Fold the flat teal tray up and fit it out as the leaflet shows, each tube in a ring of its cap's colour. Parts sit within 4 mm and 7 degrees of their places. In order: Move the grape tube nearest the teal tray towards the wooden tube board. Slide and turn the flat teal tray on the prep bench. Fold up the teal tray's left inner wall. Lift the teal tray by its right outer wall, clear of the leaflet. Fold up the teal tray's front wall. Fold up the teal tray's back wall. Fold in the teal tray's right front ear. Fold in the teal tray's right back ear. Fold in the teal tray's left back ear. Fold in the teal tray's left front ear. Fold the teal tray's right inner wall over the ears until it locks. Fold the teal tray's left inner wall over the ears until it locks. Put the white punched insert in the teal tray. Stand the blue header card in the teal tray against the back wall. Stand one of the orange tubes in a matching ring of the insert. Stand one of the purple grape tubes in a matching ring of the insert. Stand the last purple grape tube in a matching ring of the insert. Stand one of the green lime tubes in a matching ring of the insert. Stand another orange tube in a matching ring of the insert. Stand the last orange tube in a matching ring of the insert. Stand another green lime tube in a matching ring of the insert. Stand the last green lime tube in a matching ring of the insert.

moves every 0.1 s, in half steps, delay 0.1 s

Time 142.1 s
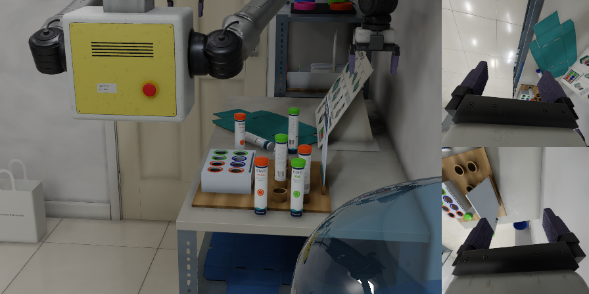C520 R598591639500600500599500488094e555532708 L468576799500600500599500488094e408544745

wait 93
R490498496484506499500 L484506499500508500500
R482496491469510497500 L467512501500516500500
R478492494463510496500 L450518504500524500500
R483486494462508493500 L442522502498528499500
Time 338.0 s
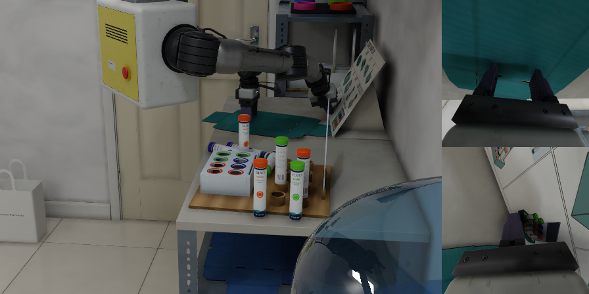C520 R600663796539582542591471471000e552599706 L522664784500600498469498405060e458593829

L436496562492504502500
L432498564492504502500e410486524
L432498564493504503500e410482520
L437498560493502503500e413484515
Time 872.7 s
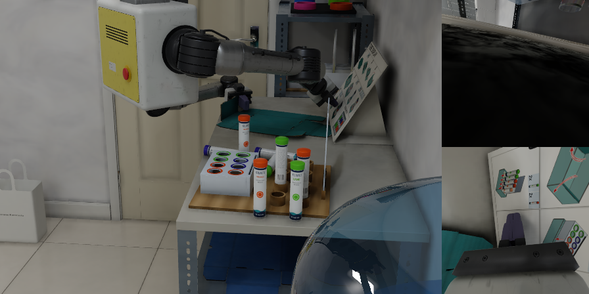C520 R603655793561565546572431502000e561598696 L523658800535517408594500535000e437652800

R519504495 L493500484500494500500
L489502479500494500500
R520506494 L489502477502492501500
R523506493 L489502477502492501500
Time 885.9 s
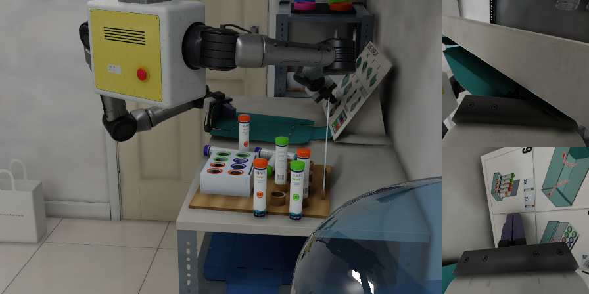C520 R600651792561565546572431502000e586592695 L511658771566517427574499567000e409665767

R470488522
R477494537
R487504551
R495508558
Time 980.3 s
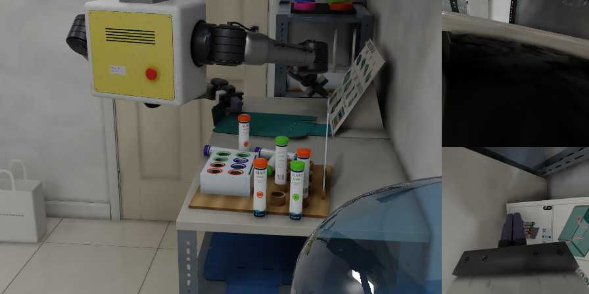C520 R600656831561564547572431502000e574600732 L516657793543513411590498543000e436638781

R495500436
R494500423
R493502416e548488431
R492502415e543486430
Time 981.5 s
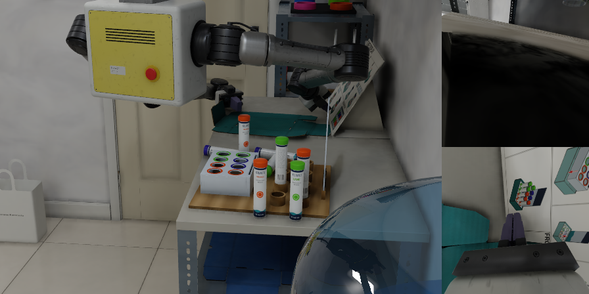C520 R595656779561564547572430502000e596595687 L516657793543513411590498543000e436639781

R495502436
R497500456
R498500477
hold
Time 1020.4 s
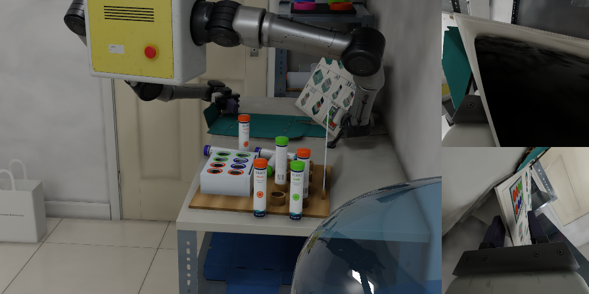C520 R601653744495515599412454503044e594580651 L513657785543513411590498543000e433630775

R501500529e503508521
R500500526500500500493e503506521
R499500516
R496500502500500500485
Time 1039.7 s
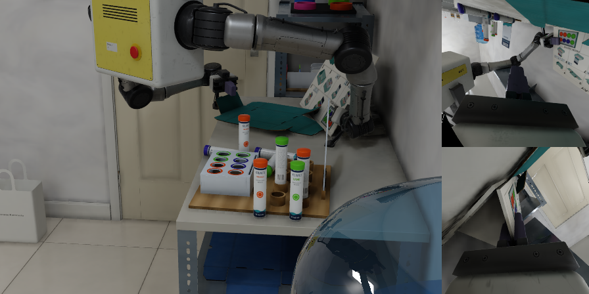C520 R597653747480513597414451489003e588580658 L511642790542513410591498542000e422641788

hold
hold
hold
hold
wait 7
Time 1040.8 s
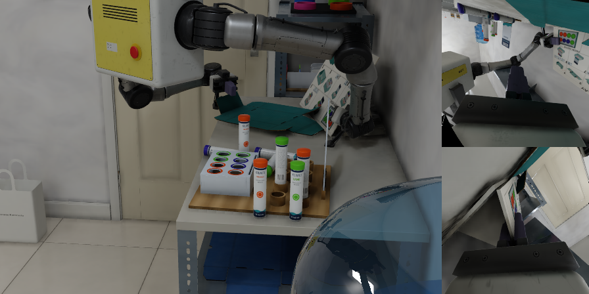C520 R597653747480514597414451489003e588580658 L511642790542513410591498542000e422641788

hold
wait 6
L502500508504508493500
L502500515509518485500
L506498520514524481500
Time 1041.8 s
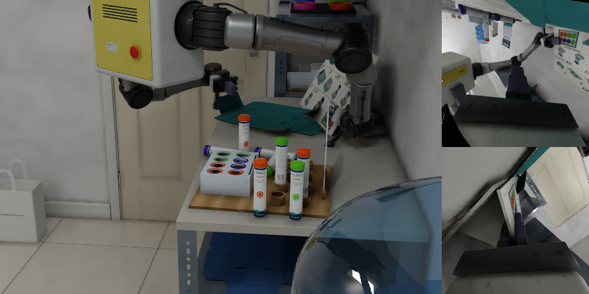C520 R597653747480514597414451489003e588580658 L511642791539514409592494539000e425640790

L506500520515524479500e536468534
L505500522516524477500e529458544
L504500524516526477500e527450547
L506500525516526477500e530446547
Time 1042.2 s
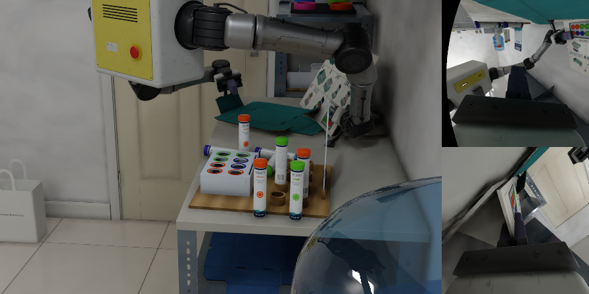C520 R597653747480514597414451489003e588580658 L512642795524519405595475519000e432631798

L506502525515526479500e530446542
L506502525515526479500e533446537
L506500525516526477500e535448531
L505500526516526477500e535446527
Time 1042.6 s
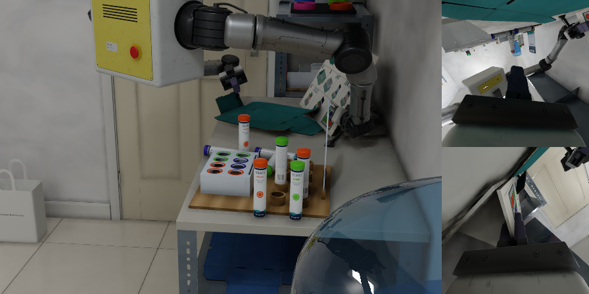C520 R597653747480514597414451489003e588580658 L514642801509527404591458497000e439619806

L506502525515526479500e537446523
L508502526515526479500e540450515
L508502526516526477500e539454510
L506500525516526477500e538458507
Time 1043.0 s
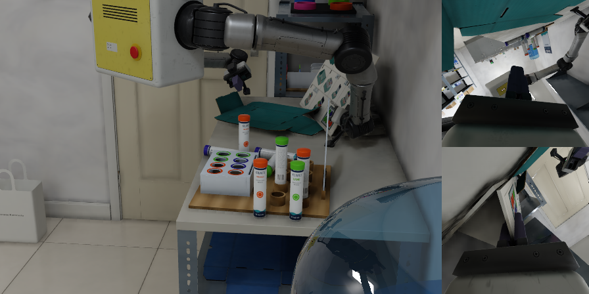C520 R597653747480513597414451489003e588580658 L515642806496538407580446475000e448609810

L506502525516526477500e537464502
L508502526516526477500
L508502526516526477500
L508502526516526477500
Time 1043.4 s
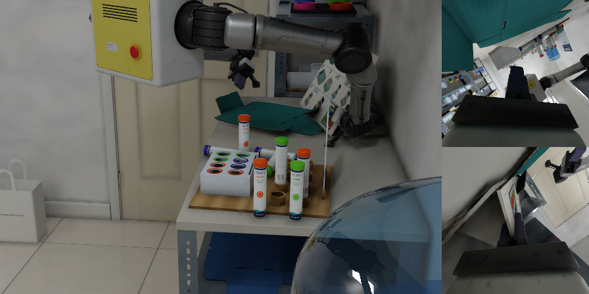C520 R597653747480513597414451489003e588580659 L517643812487550414563437454000e455602810

L508502526514526478500
L509502527514526478500
L509502527516526477500
L509502527516526477500
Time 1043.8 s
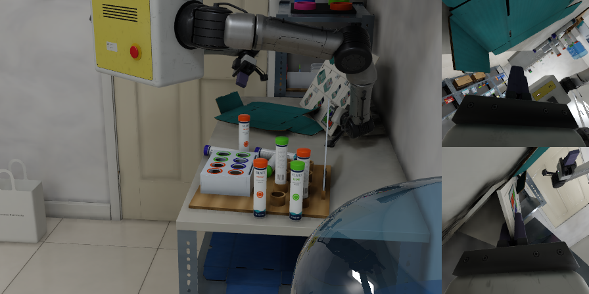C520 R597653747480513597414451489003e588580659 L519643818480562424541435436000e462596808

L508502529516526477500
L509502527516526477500
L509502527516524477500
L509502527515526479500
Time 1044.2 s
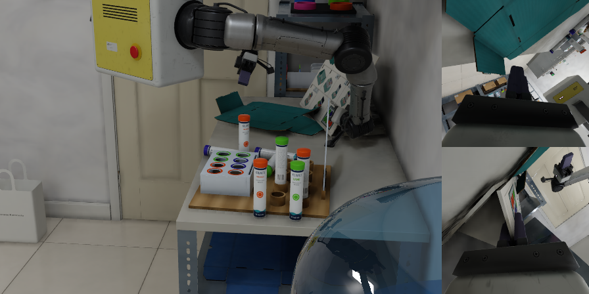C520 R597653747480513597414451489003e588580659 L521643824478574436516438423000e465593808

L510502530515526479500
L511500528516526477500
L511500528516526477500
L511502528516526477500
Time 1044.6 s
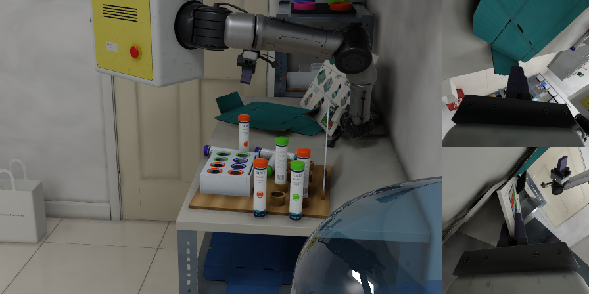C520 R597653747480513597414451489003e588580659 L523643830480584450490447416000e465590808

L512502526516524477500
L511500528515524476500
L510500530514526478500
L513500529515526479500
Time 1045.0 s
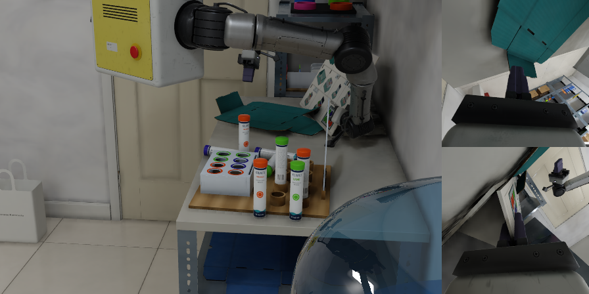C520 R597653747480513597414451489003e588580658 L525644836487592463466461415000e462589811

L514500527516526477500
L512502526516526477500
L510502525516524477500
L511504523515524476500
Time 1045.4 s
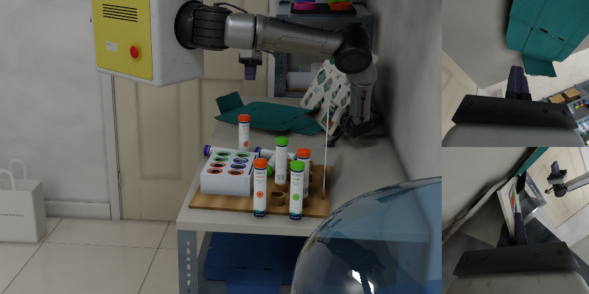C520 R597653747480513597414451489003e588580658 L528644842497597476444478420000e458589813

L510506522514526478500
L509512520514524481500
L510518518513520482500
L508534514
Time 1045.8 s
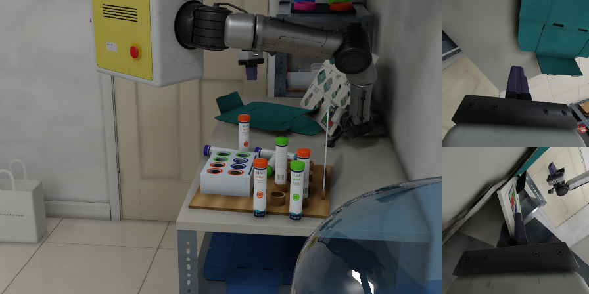C520 R597653747480514597414451489003e588580659 L530646846509599486428496430000e454591815

L505550510502504497500
L504562505
L499562502
L493554496500498500500
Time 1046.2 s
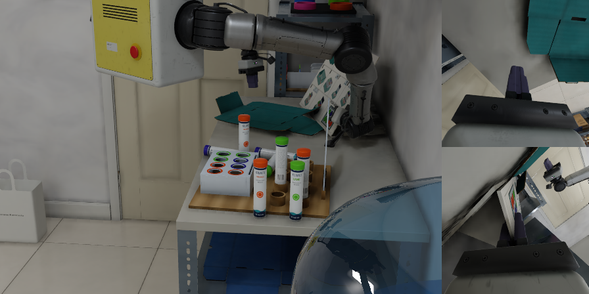C520 R597653747480514597414451489003e588580659 L532657848511598487426500433000e460595810

L487544490500496500500
L481526486500496500500
L474512481500496500500e444512526
L471502478500494500500
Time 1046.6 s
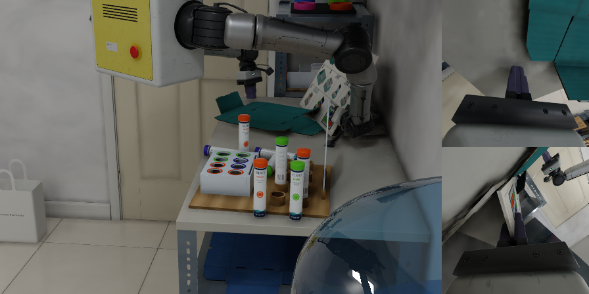C520 R597653747480513597414451489003e588580658 L529665846512598487427500431000e453600812

L470500477500494500500
L473500476500494500500
L471500478500494500500
L477500481500494500500
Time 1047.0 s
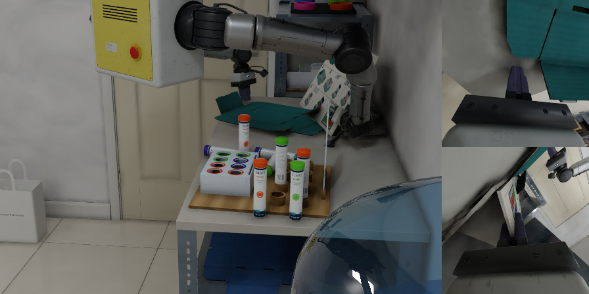C520 R597653747480513597414451489003e588580658 L522665841512599488431500428000e441601817

L480502483500494500500
L483502482498494499500
L480502483498494499500
L479502485500494500500
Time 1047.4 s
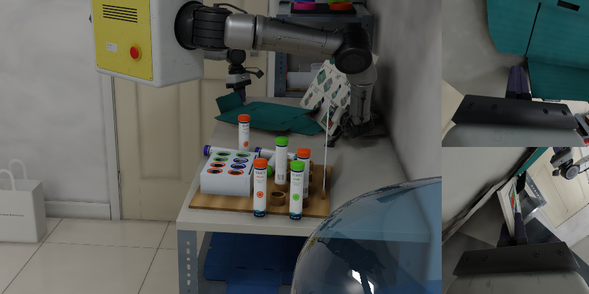C520 R597653747480513597414451489003e588580658 L518665837513598489434500425000e434603818

L482502484500494500500
L483502482499494502500
L483502482499494502500
L481500481500494500500
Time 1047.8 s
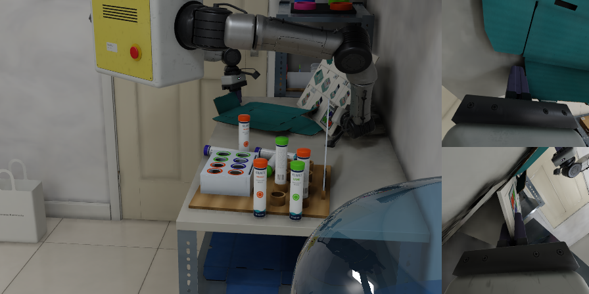C520 R596653747477513597414451487003e588580659 L514665833513599489438500422000e429603819

L481500481500494500500
L481502481500494500500
L482502480500494500500
L482500480500494500500
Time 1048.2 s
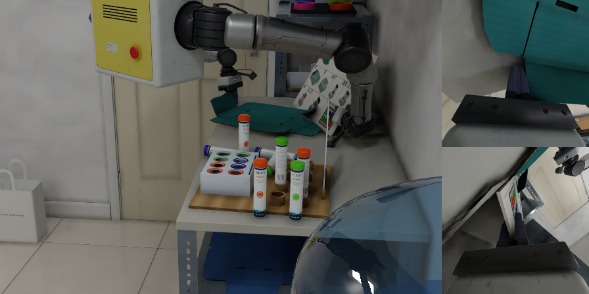C520 R596653747476513596414451486004e588580659 L510666830514599490442500419000e424604820

L481500481498494499500
L484500481498494499500
L484500481499494502500
L485500479499494502500e483494504
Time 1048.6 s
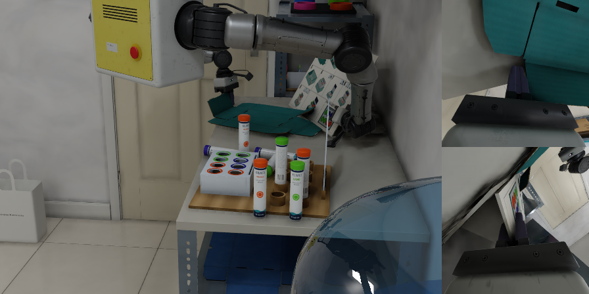C520 R596653747476513596414451486006e588580659 L507665826515598491446500416000e420605820

L483500478500494500500
L482500480500494500500
L482502480500494500500
L485500479500494500500
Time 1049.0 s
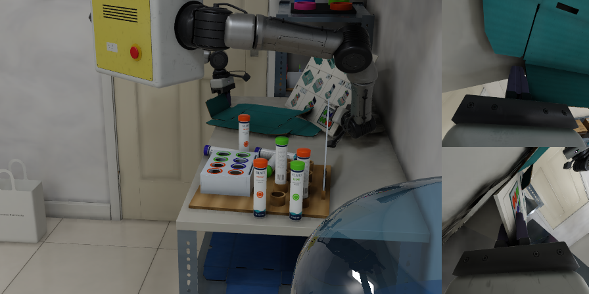C520 R596653747476514596414451486008e588579659 L503665821515599492450500413000e415604821

L485500479500494500500
L485500479500494500500
L483502478500494500500
L486500477500494500500
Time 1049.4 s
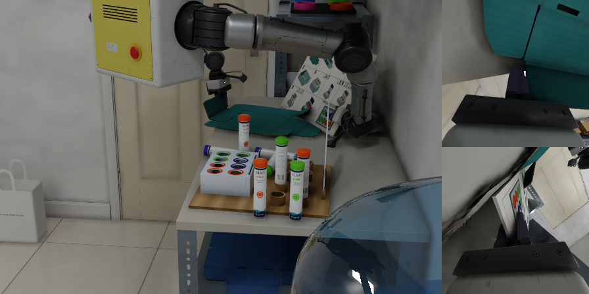C520 R596653747476513596414451486010e588579659 L500665817516599493454500411000e412605820

L487500480
L491500488498498499500
hold
hold
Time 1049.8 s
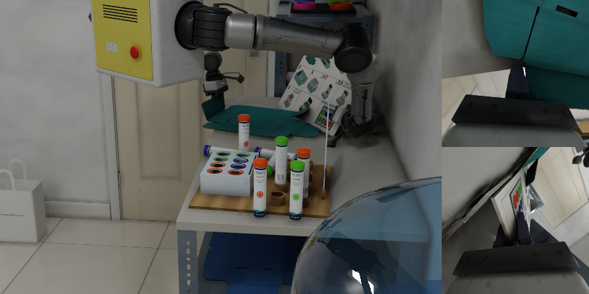C520 R597652747477513596414451486012e588580659 L498665814516598493457500410000e410605820

hold
hold
L495500490500498500500
L491500480500494500500
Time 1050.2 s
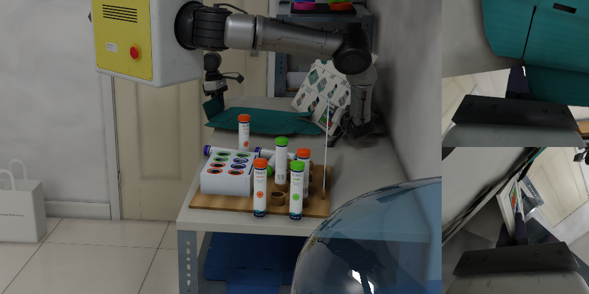C520 R596653747478512597414451486005e588580659 L497665814516598493457500410000e409605820

L486500477499494502500
L486500477500494500500
L488500478500494500500
L488502478500494500500
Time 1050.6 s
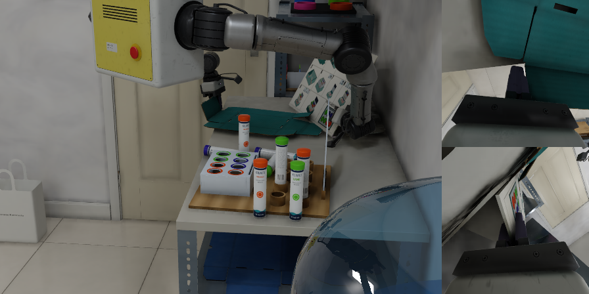C520 R596653747477513597414451486006e588580659 L495665809516598493462500408000e407606820

L489502477500494500500
L489500477500494500500
L489500477500494500500
L489500477500494500500
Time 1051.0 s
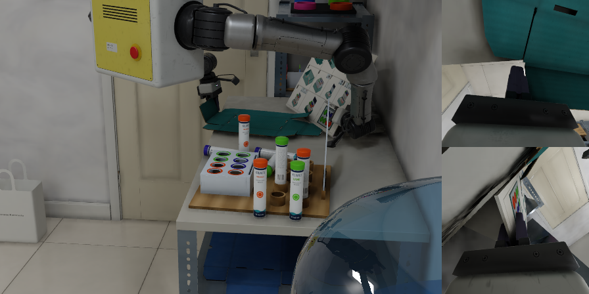C520 R596653747477513596414451486007e588580659 L492665804517598494466500406000e405606819

L489500477500494500500
L490500478500494500500
L490500478500494500500
L490500478500494500500
